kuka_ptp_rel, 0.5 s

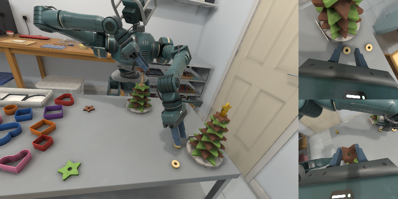R joints 115 37 -95 109 -60 48 -10, 426 26 1020, 13 70 -70, 98 -18 0, 41. L joints 100 0 -123 37 -85 74 84, 688 143 846, 33 34 -88, 73 -68 1, 40. Torso joints 256. Base. Camera 1021 -86 1205, -84 22 -50, 17 98 15

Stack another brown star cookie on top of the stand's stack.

R: PTP_REL {A1 -1.33, A2 -0.09, A3 -1.29, A4 1.28, A5 -2.15, A6 -2.13, A7 0.69}
R: GRIP(38.4)
L: PTP_REL {A1 -2.55, A2 0.05, A3 -0.72, A4 0.22, A5 -1.11, A6 -2.29, A7 1.50}
L: GRIP(37.3)
